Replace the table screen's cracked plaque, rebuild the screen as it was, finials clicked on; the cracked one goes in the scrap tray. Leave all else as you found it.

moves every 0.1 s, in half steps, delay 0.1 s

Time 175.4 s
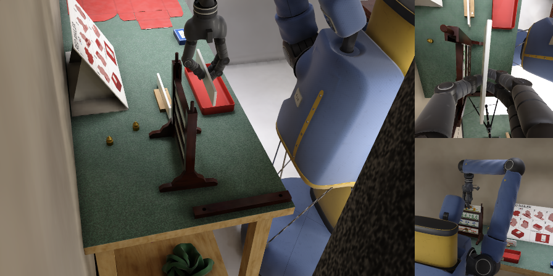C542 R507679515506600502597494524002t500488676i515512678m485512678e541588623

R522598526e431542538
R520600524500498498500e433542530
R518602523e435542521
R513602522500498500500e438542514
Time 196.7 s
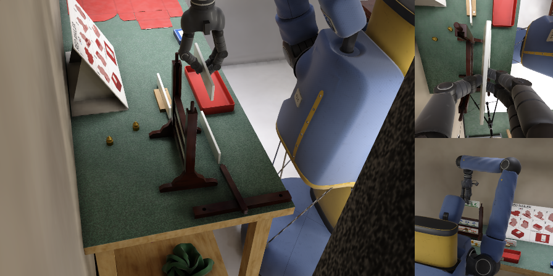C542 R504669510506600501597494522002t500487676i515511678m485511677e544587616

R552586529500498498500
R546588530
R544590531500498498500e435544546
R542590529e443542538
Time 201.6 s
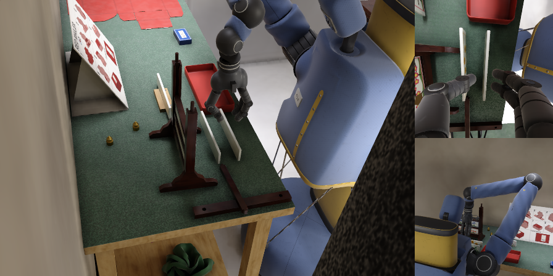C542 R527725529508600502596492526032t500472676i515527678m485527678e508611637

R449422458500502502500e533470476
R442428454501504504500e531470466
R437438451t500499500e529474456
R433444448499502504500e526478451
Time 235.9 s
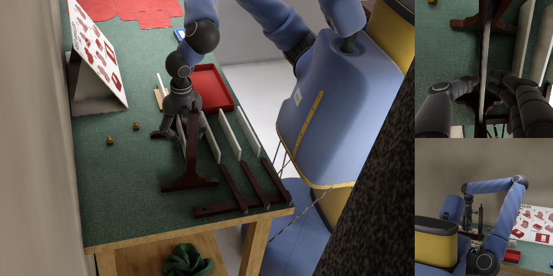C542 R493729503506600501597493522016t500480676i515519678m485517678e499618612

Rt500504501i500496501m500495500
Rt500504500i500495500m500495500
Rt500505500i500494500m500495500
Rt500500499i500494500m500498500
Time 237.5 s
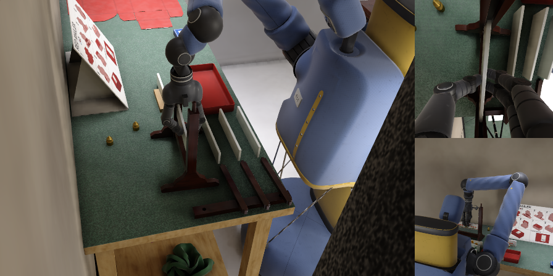C542 R493717503507600501597493522001t500486676i515511678m485510678e504614613

R504390499502500500500e560448492
R503390497e567446487
R503392497e568450482
R503394497e571454478
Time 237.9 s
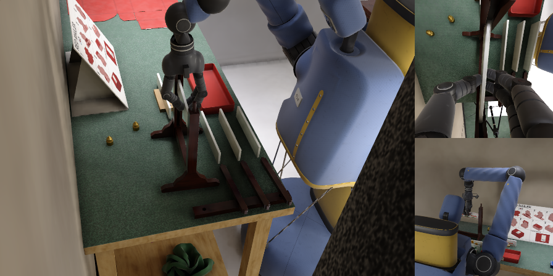C542 R493694503507600501597493522001t500486676i515511678m485510678e517603612

R502392500e580454471
R503394497e590452463
R503402497e612448454
R503412497e626448451
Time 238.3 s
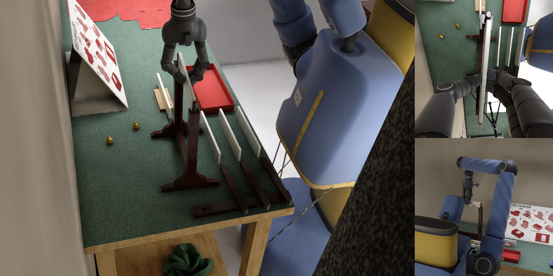C542 R493671503507600501597493522001t500486676i515511678m485510678e534592607

R504428501e603464458
R504444507e569482472
R505468523e537490500
R511488540m500478489e514492534
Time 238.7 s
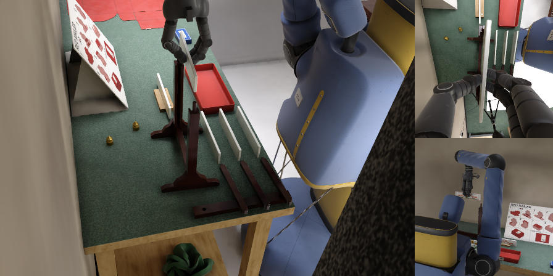C542 R493656505507600502597493522001t500486676i515511678m485510678e557584598

R518508560e488496573
R523528575e470502601
R521544583500498500500e459510614
R522552585e457518617
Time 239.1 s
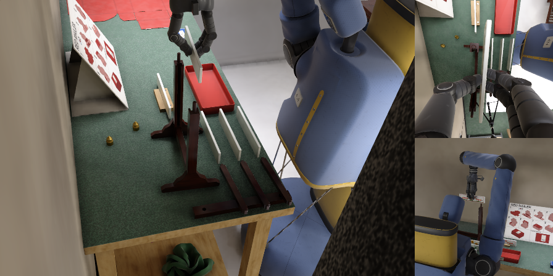C542 R497661519506600501597494522001t500486676i515511678m485510678e555582614

R523556583e458524610
R523560581
R520562579500498500500e451538601
R520564578e457540598
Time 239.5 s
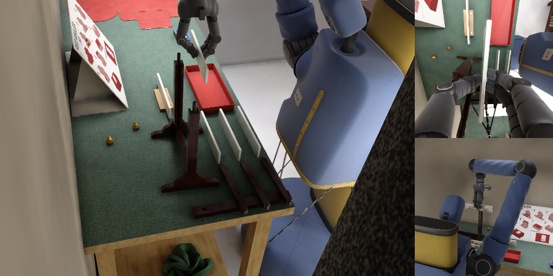C542 R501674538506600501597494523001t500486676i515511678m485510678e546588640

R518566578502498500500
R519566576502498500500
R519566574
R517568574500498498500e482542584
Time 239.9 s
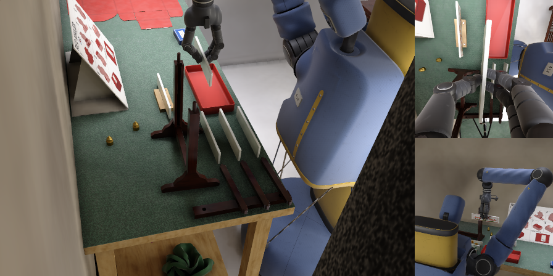C542 R505688553506600501597494524001t500486676i515511678m485510678e538596661

R517570574e488542581
R517570574500498500500e489544576
R516572570e488546573
R516574568502498500500e483552570
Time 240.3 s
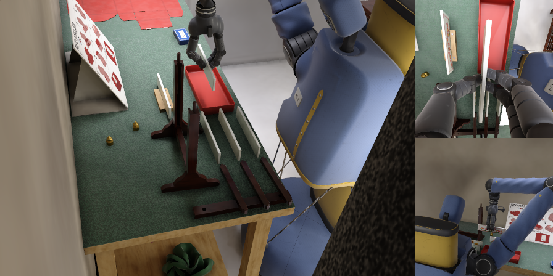C542 R509706572506600501596494526001t500486676i515511678m485510678e535606678

R516574568e463572572
R513574567500498500500e463576572
R511570559
R511562547
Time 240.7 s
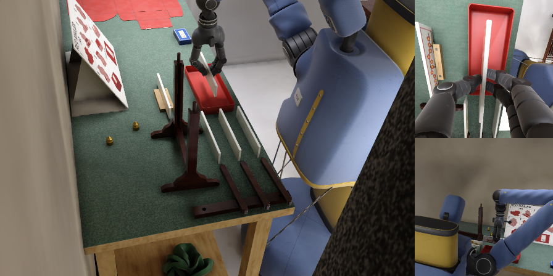C542 R511724588507600500596494527001t500486676i515511678m485510678e529620694

R509554531i500481491m500477488
R506544519e489526517
R504530509
R502514502
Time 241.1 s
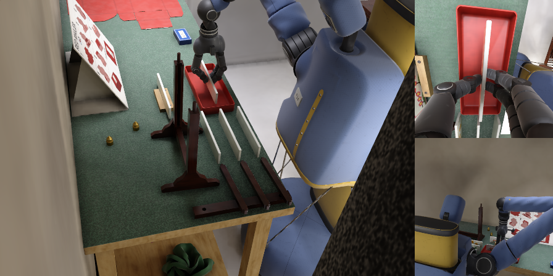C542 R513735594507600501596493527001t500486676i515511678m485510678e526628701

R502504498
hold
hold
R502496500
hold
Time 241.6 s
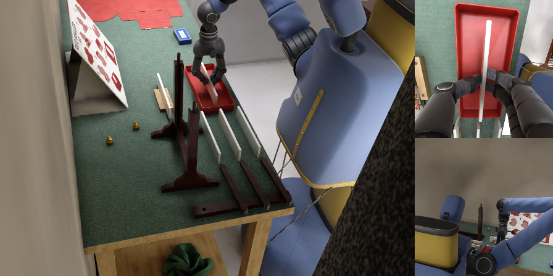C542 R513737594507600501596493527001t500486676i515511678m485510678e525629701

hold
R502496500
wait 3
R502500498500498500500
R502504498
R502506498
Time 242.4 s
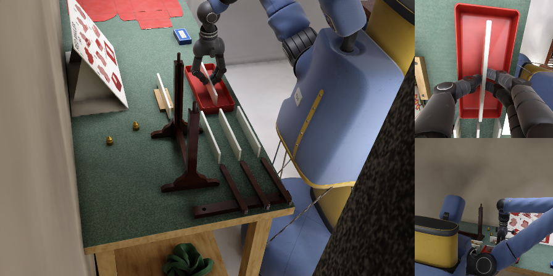C542 R512737594507600501596493527001t500486676i515511678m485510678e525629701

R502506498498498498500
R502504498
R502504498
R503504497
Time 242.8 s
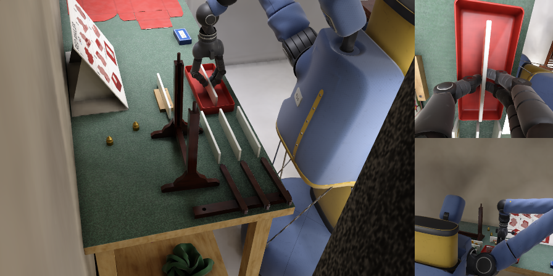C542 R512739594507600500595493529001t500486676i515511678m485510678e524631702

R504502499
R502502500
R502496500
R502496498
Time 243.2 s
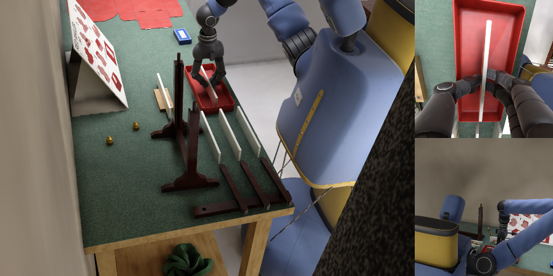C542 R512741594508600500595493529001t500486676i515511678m485510678e523631702

hold
Rt500524488m500476488
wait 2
R502498500t500519491i500486494m500482491
R502500500t500506497i500495498m500494497
Rt500499500i500501500m500501500
R502498500t500498500i500502500m500502500
R502490498t500497500i500503500m500503500
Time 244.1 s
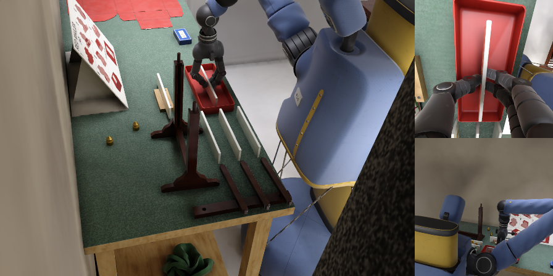C542 R512741594507600500595493529003t500485676i515511678m485511678e523631702

R502480498t500496500i500504500m500504500
R504464499t500488500i500512500m500514500
R502452500i500513500m500514500
R492448494i500511500e520482499
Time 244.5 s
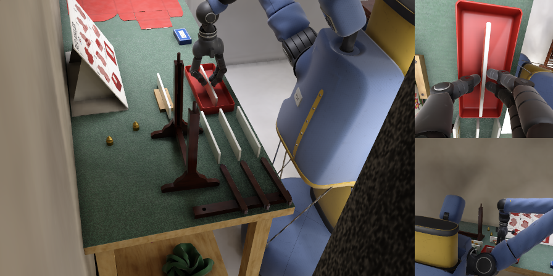C542 R512736594507600500595493529014t500480676i515517678m485516678e525630702

R478450486e513476487
R456454479502500500500e498476472
R434458470e487478460
R422468463502502502500e476480450
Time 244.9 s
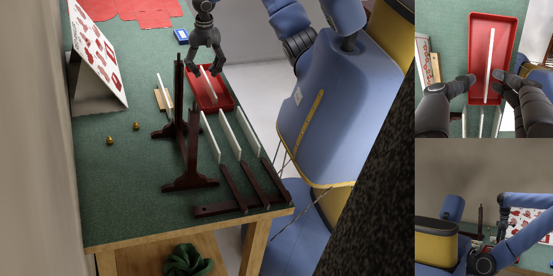C542 R507726592508600500595493529033t500472677i515527678m485527678e527625699

R415478462e471482443
R413490460e464486443
R415502460e460494443
R426516466e460502450
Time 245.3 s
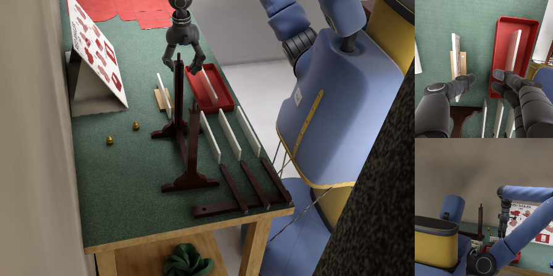C542 R488721584508600501596492528033t500471677i515528678m485527678e521620686

R440526471501500504500
R459530481
R477532489
R492526494500502502500
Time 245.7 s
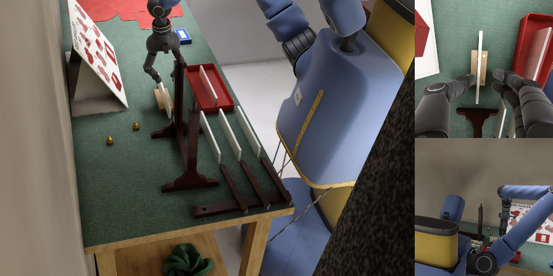C542 R474726578507600502596492528033t500471677i515528678m485527678e513621677

R499516496
R503506497
R504500499
hold
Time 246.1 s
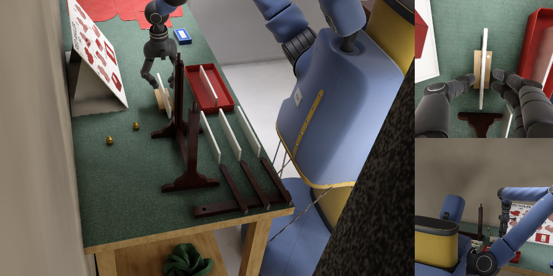C542 R472731577507600502596493527033t500471677i515528678m485527678e510623676

hold
R502508498t500505500i500495500m500495500
R503520497
R504534499t500505500i500495500m500495500
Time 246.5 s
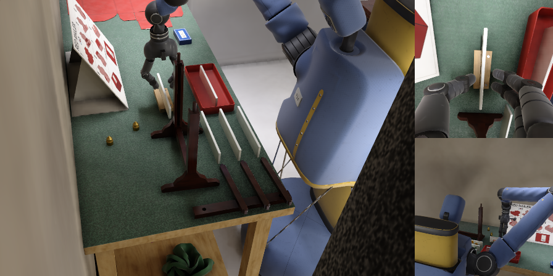C542 R472731577507600502596493527033t500471677i515527678m485527678e510624676

R502540500t500505500i500495500m500495500e485520506
R502532498t500505500i500495500m500495500e489516505
R503518497t500505500i500495500m500495500e491512504
R504506499t500505500i500495500m500495500e495508505
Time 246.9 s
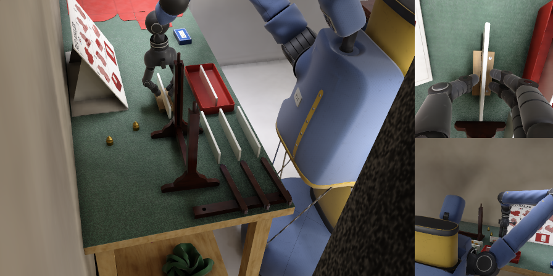C542 R472740577507600502596493527019t500479676i515521678m485520678e507627676

R502500500t500505500i500495500m500495500e497504507
Rt500505500i500495500m500495500
Rt500505500i500495500m500495500
Rt500505500i500495500m500495500
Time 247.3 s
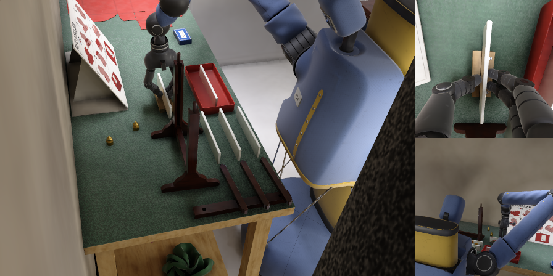C542 R473741577507600502596493527009t500484676i515516678m485516678e506627676

Rt500504499i500497499m500497499
Rt500514493i500490495m500489495
Rt500523487i500483491m500482491
Rt500525485i500480490m500480490
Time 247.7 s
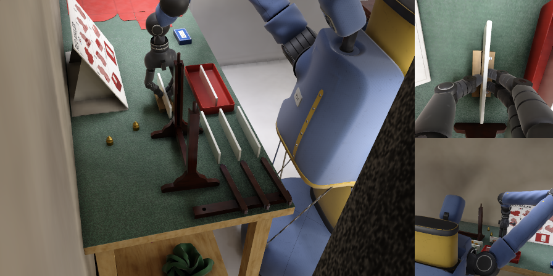C542 R473741577507600502596493527004t500487677i515513678m485513678e506627676

Rt500525487i500480491m500480491
hold
Rm500480491
hold
R502496498
hold
